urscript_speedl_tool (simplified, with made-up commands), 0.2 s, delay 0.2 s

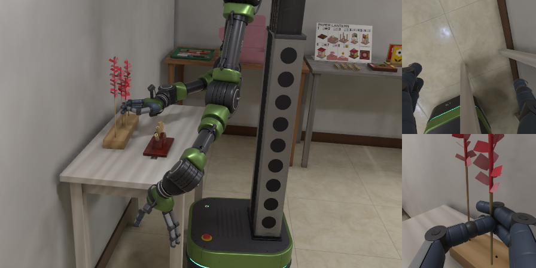R -263 524 1551, -82 5 -57, -58 -8 81, 0, tips 0 22 122, 12 18 145, -12 19 145. L -106 768 1120, -12 99 -2, -85 -9 52, 126, tips 0 75 145, 12 -74 147, -12 -74 147. Camera 1381, 2 36 93, 100 -4 0

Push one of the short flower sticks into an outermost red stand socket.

right: speedl(in_tool([0.041, -0.161, 0.017, 0.18, -0.37, -0.35]), a=5)
right: rq_move(255)
right: set_thumb([0.000, 0.000, 0.000])
right: set_index([0.000, 0.000, 0.000])
right: set_middle([0.000, 0.000, 0.000])
left: speedl(in_tool([0.000, 0.000, 0.000, 0.00, 0.00, 0.00]), a=5)
left: rq_move(0)
left: set_thumb([0.000, 0.000, 0.000])
left: set_index([0.000, 0.000, 0.000])
left: set_middle([0.000, 0.000, 0.000])
